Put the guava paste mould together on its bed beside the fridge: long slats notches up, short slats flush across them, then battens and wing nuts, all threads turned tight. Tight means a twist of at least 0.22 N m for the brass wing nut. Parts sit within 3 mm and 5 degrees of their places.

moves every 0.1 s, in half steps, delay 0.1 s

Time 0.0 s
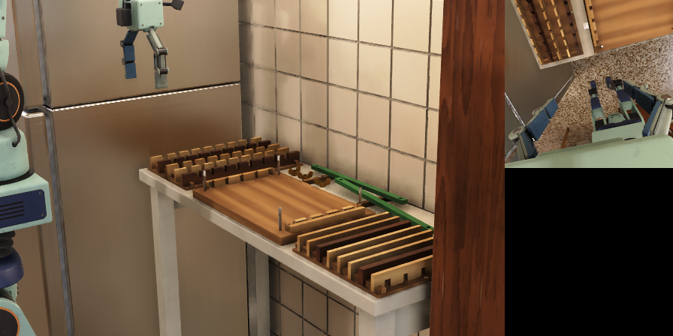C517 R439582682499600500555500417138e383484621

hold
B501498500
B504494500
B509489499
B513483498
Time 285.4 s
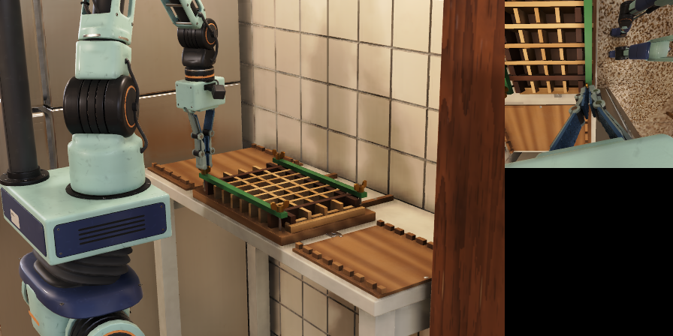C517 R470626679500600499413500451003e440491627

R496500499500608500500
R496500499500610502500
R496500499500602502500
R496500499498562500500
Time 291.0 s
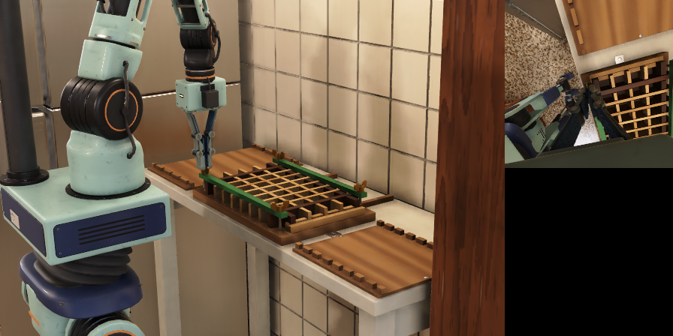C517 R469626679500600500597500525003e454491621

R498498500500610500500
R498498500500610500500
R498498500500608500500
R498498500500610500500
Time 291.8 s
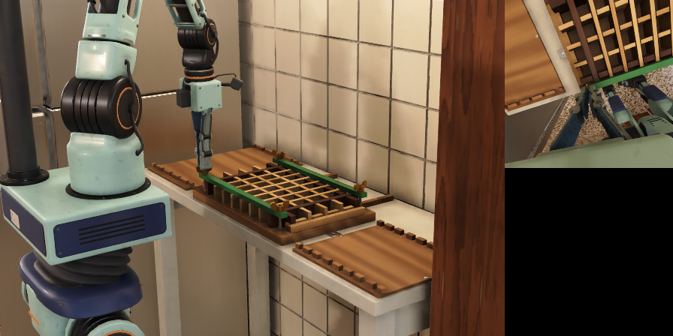C517 R470626679501600499527499404003e446491624

R498500500500608500500e475502511
R496500499500610500500
R496500499500608500500
R496500499500610500500
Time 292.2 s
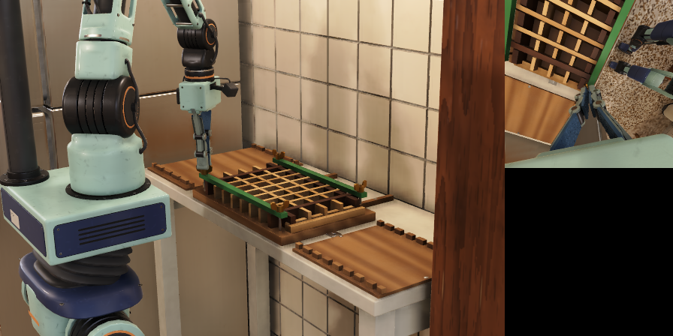C517 R470626679500600499440499420003e441491626

R496500499500610500500
R496500499500610500500
R496500499500610502500
R496500499500610502500
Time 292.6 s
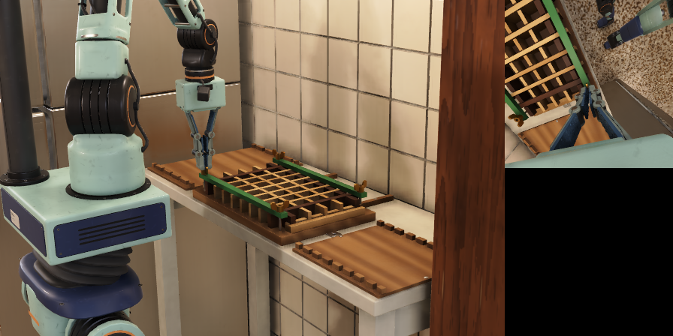C517 R470626679500600499402500480003e437492628

R496500499500602500500
R496500499498564500500
hold
hold
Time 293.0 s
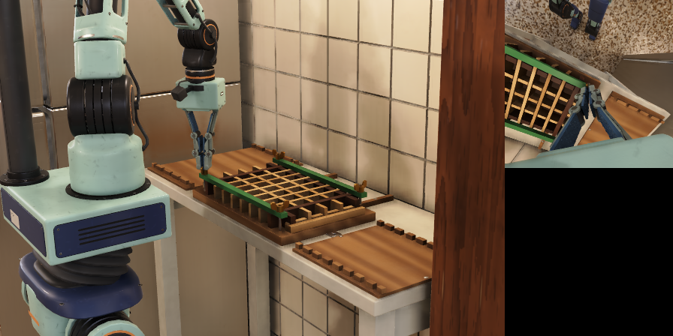C517 R470626679500600499404500528003e435492629

hold
R496500499500456502540
R496500499500412502540
R498500500500394500540
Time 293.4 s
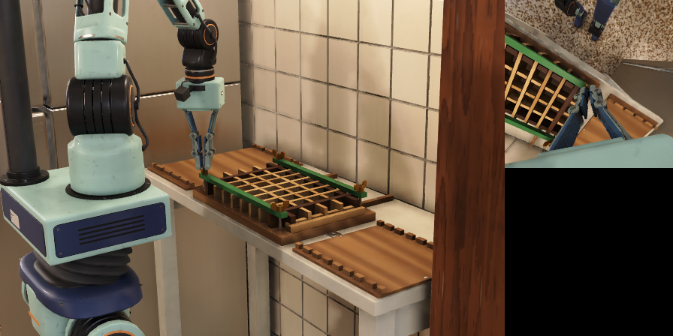C517 R469626679500600499400500497017e436492628

R502500500500394500500
R502500500500396500500
R502500500500396500500
R500500500500394502500
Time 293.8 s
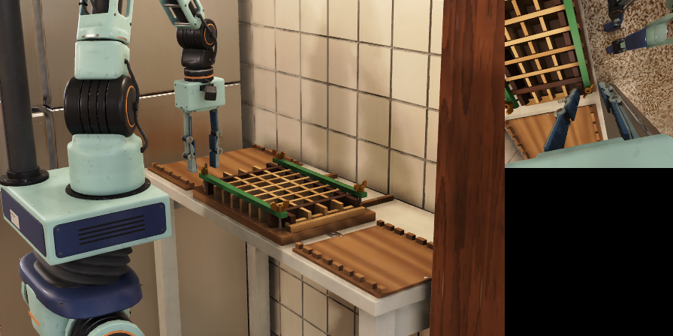C517 R469626679501600499432499427047e440491627

R500500500500394502500
R502500500500396500500
R500500500500396500500
R500500500500396500500
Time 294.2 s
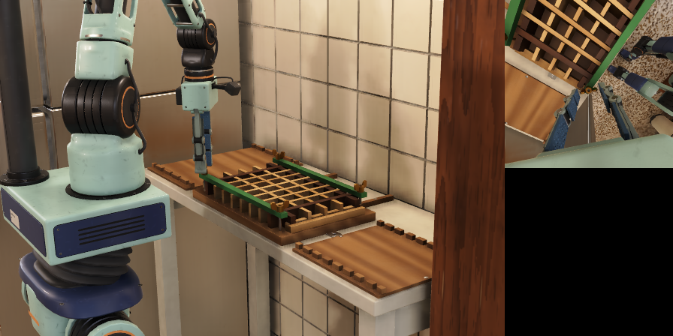C517 R469626679501600499514499401047e444491625

R500500500500396500500
R500500500500396502500
R500500500500396502500
R500500500500396500500
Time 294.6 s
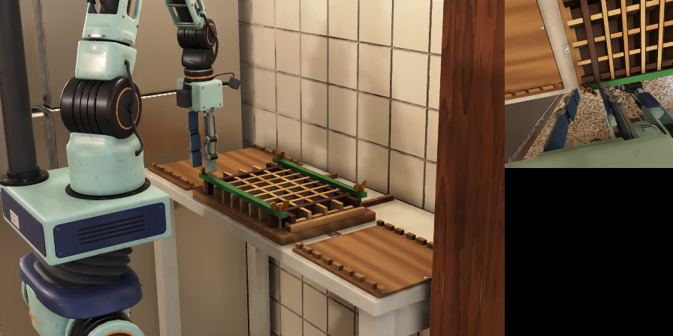C517 R469626679500600499573499432047e448491623

R500500500500404500500
R500500500500438500500
hold
hold
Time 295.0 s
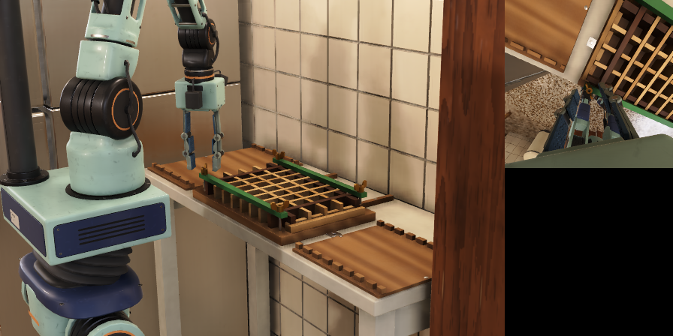C517 R469626679500600499596500473047e450491622

hold
R500500500500514500460
R502500500500532500460
R502500500500560500460
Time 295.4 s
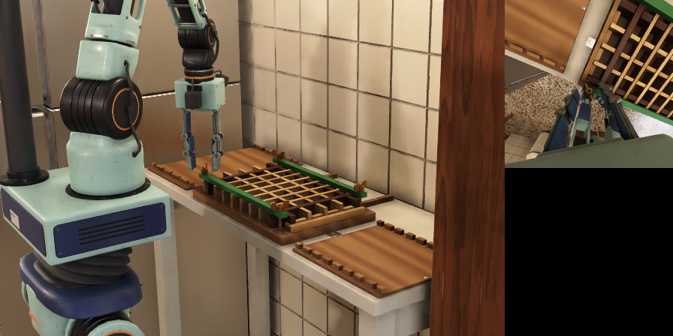C517 R469626679500600499592500462037e450491623

R500500500500586500463
R500500500500600500500
R500500500500602500500
R500500500500604500500
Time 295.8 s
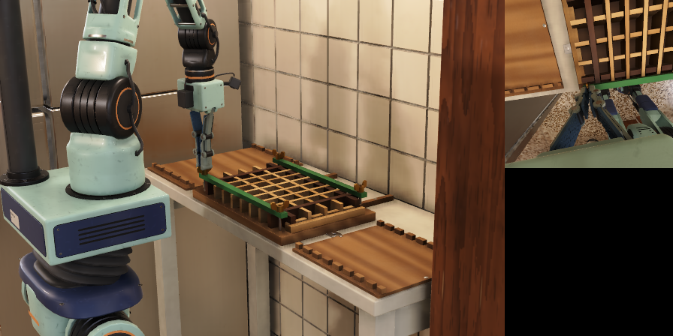C517 R470626679500600499546499411004e447491624

R500500500500602500500
R500500500500600500500
R500500500500602500500
R498500500500602500500
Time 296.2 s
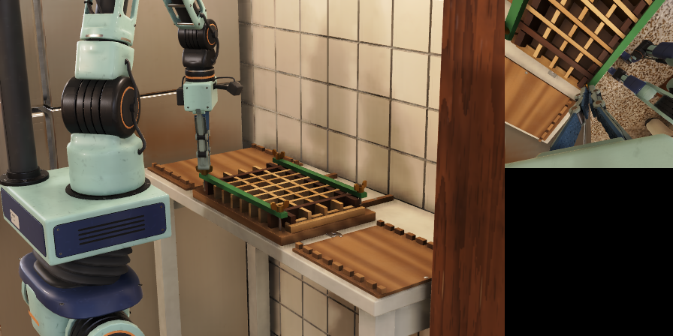C517 R470626679500600499472499404003e443491626

R498500500500602500500
R498500500500604500500
R498500500500604500500
R498500500498604500500
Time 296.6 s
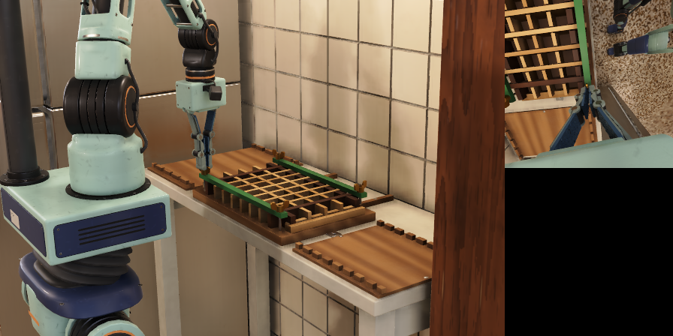C517 R470626679500600499414499450003e440492627

R498500500498598500500
R498500500500564500500
hold
R498500500500508500500
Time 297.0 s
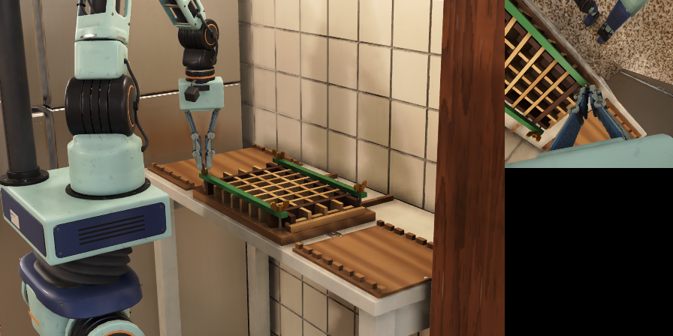C517 R470626679500600499400500492006e437492628

hold
hold
R498500500500506500514
hold
hold
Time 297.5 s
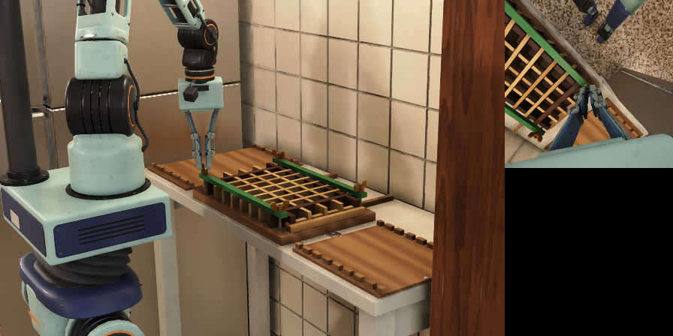C517 R469626679500600499400500494014e437492628

hold
R502498500
R502484500
R500470500500492500500
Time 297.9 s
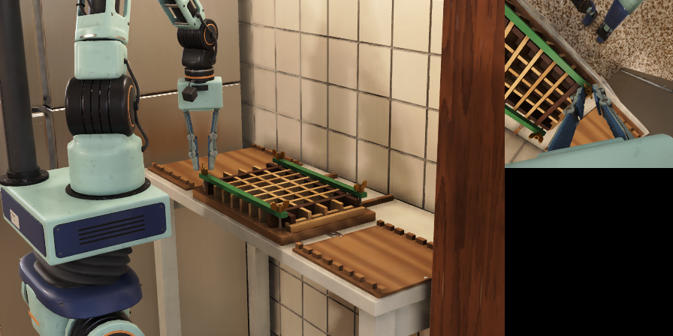C517 R470625679500600499400500495020e437491627

R500476500500458500500
R500492500500422500500
R502500500498406502500
R503500497498406502500
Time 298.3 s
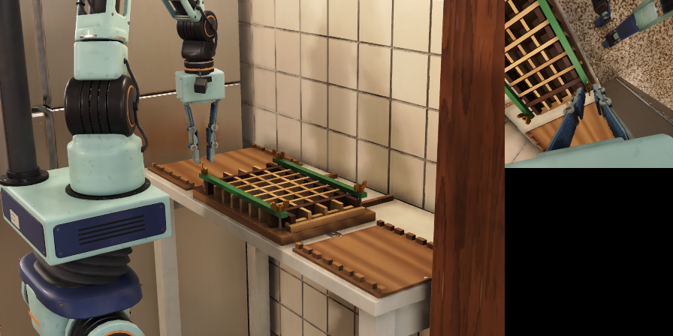C517 R470622679500600499414499449020e439490624

R513498478500432500500
R526496459502460500500
R536496442502468500500
R544498434500466500500
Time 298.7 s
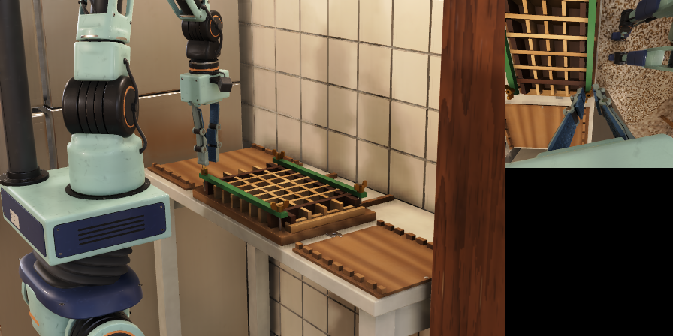C517 R474621671500600499441499419020e442488619

R547498431498464500500
R545500430498462500500
R545500428500462500500
R547500431500464500500
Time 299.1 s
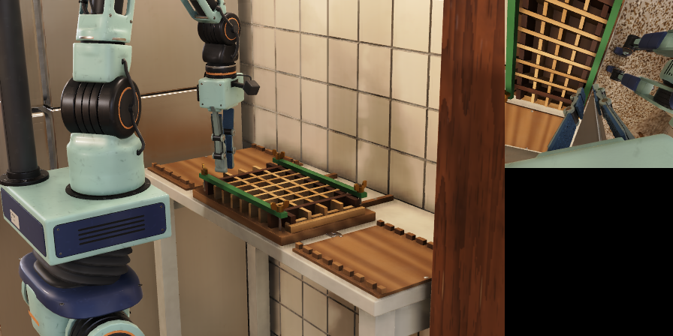C517 R484621656500600500466499406020e444486611

R547500431498462500500
R545500428498462500500
R545500430498464498500
R547500429498462498500
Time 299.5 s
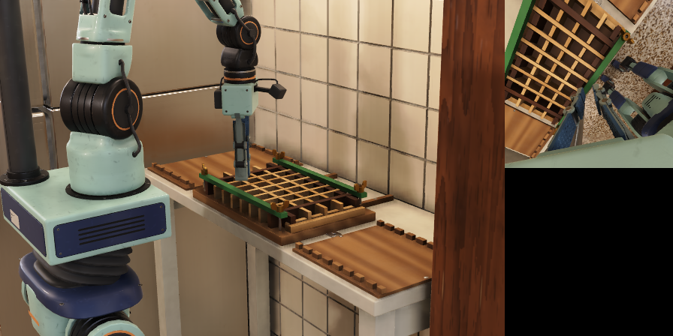C517 R494621641500600500493500400020e446486605

R545500430498462500500
R547500431498462500500
R547502431498462500500
R544502432498464500500
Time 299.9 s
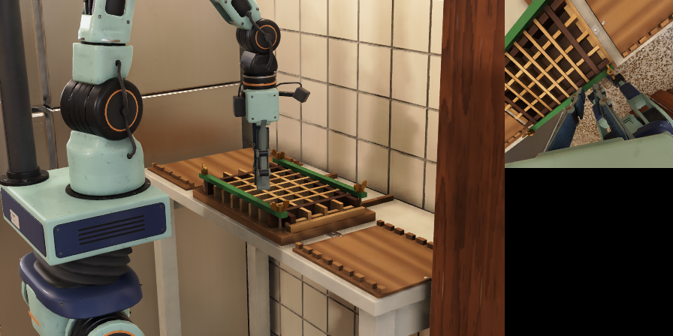C517 R505621624500600500524500403020e449486602

R538504441500470500500
R529504453500476500500
R516502475498486500500
hold
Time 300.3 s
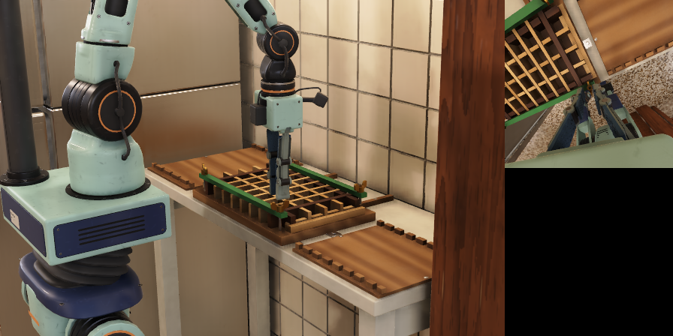C517 R510621615499600500538501407020e452486602

hold
hold
R500506502
R500512502
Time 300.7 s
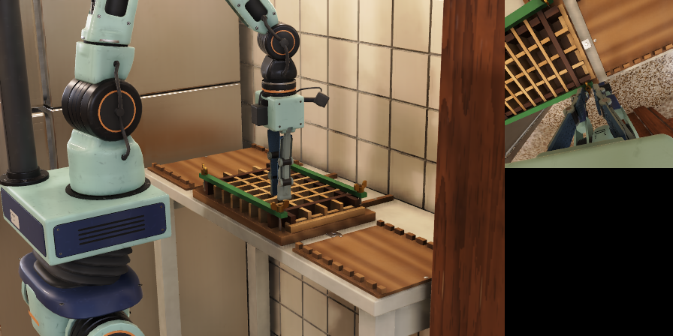C517 R510622616499600499538500408020e453486602

R500516502
R500518502
R498516502500500498500
R500512502
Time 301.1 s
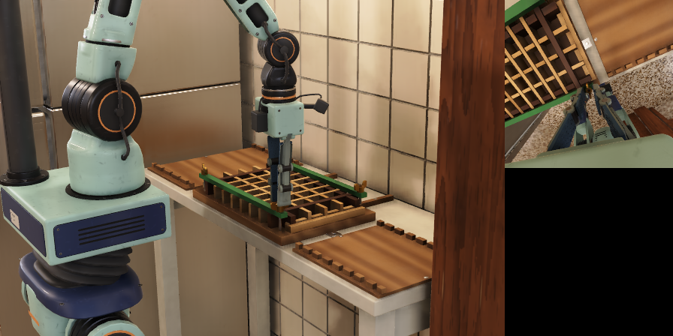C517 R510625616500600499538499408020e455487604

hold
R500502500
hold
hold
R500500500500500500480
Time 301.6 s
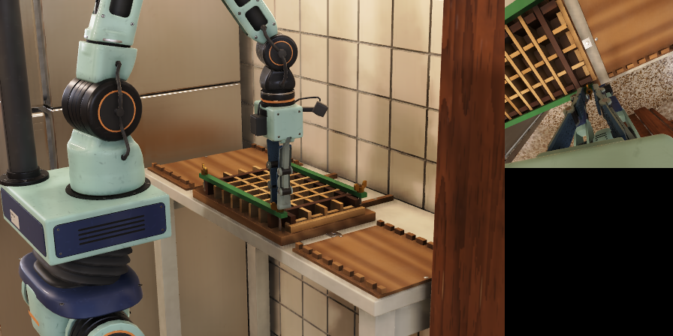C517 R509626616500600499538499408020e455487604

hold
hold
hold
hold
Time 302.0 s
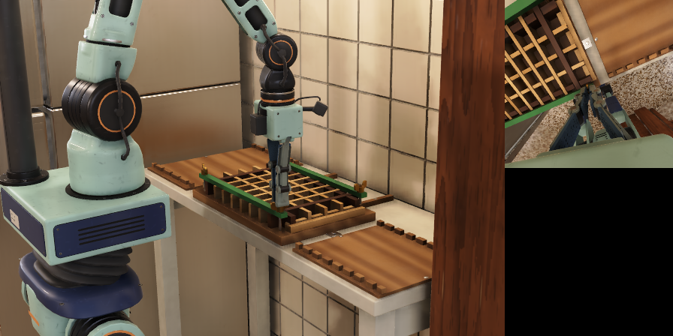C517 R509626616500600499538499408004e455487604

hold
R500502500500508500500
R500502500500540500500
R500502502502576500500e496502516
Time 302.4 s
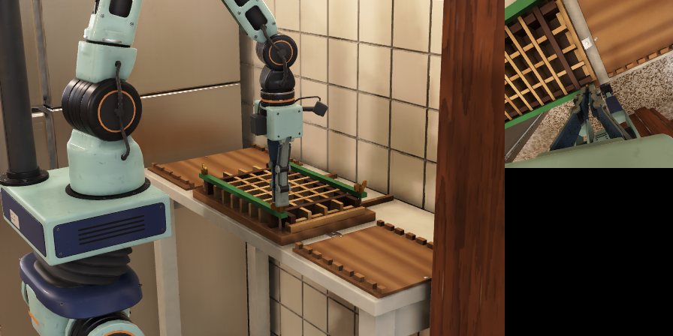C517 R509626616500600499533499406003e455487604

R500502502502594500500
R500502502500598500500
R500502502500598500500
R500502502500598500500
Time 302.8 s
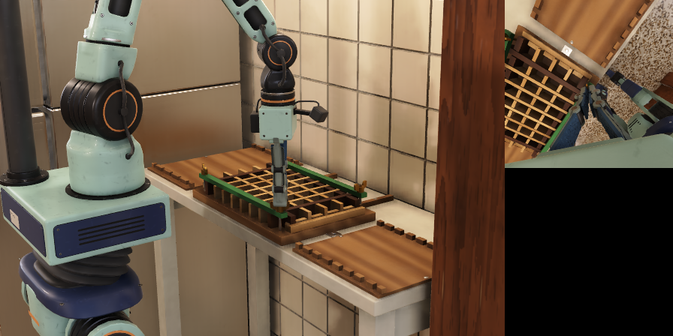C517 R509626616500600499459499409003e454488608

R499502504502598500500
R499502504502598500500
R499502504500598500500
R499502504500600500500
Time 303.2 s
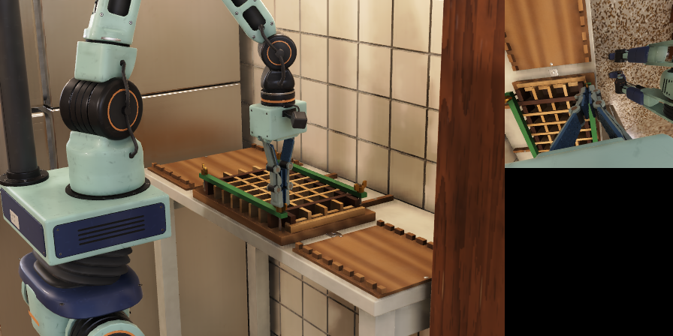C517 R509626615500600499414499449003e453488611

R499502504502600500500
R501502504502592500500
R501502504500558500500
R501502504500524500500
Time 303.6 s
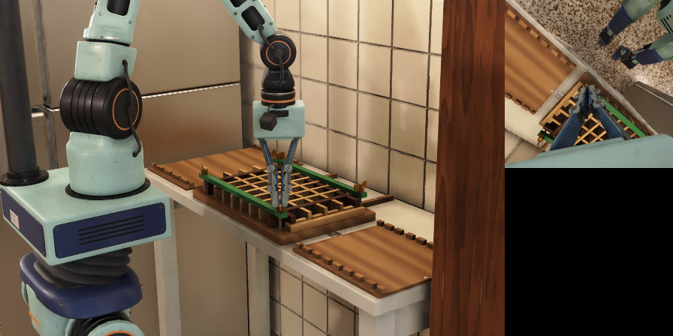C517 R509626615499600499401499512003e453489614

hold
hold
R501502504500552500500e495504521
R501502504500598500500
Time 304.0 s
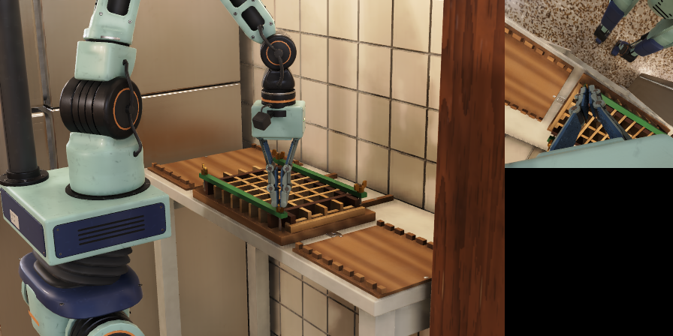C517 R509626615499600499404499529003e452489616

R501502504500614500500
R501502504500608500500
R501502504500570498500
R501502504500530498500
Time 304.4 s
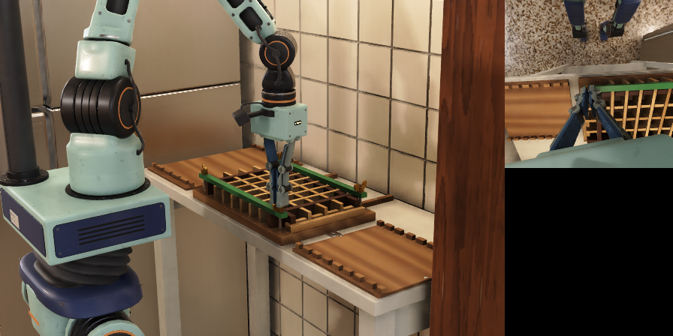C517 R509626615499600499441500581005e451491622

hold
hold
R501504504502506500540
R501504504502506500540
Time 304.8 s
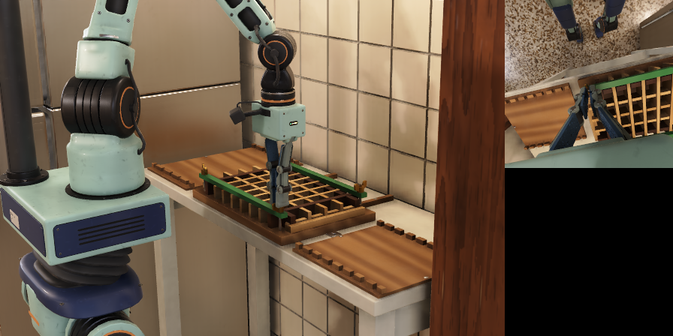C517 R509626615499600499445500583006e451491622

R501504504500506500540
R502502500500504500537
R502502498
hold
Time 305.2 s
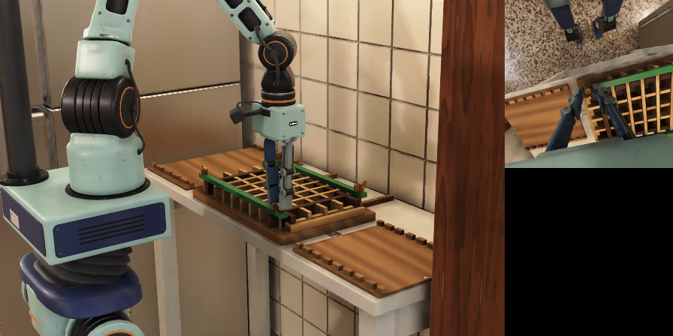C517 R509626616499600499447500585046e451491623

R500498500
R500486500
R502470502
R504452511
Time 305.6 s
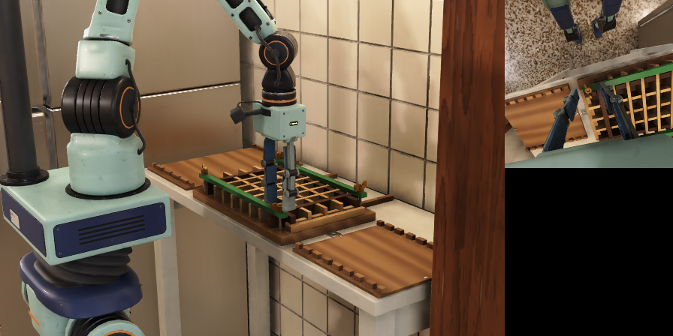C517 R510624616499600500447500585050e449490620

R509438523
R514428538
R518424547e471492483
R519420551e476496490
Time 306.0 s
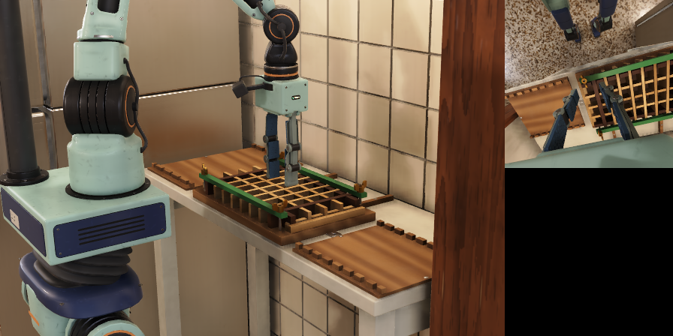C517 R512610622499600500447500585050e442487614

R519422551e483496494
R515434542
R511450531
R508472518
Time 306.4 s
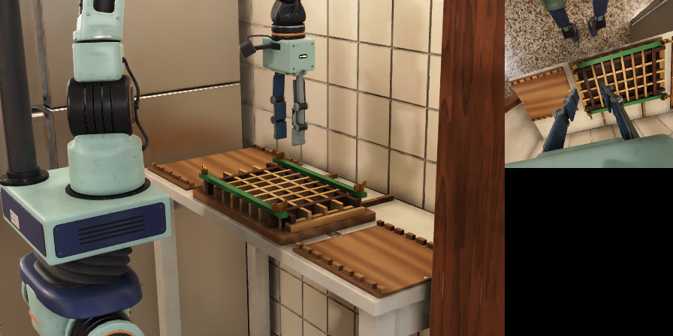C517 R516595632499600500447500585050e439486613

R503492507500500500500
R500500502
hold
hold
